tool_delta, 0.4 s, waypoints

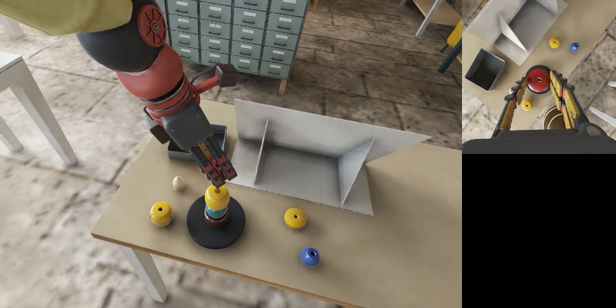R -6 365 302, 34 93 17, 45 0 -89, 54. Camera 604, 5 74 67, 100 -6 0

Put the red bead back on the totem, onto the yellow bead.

R499500505500500500492
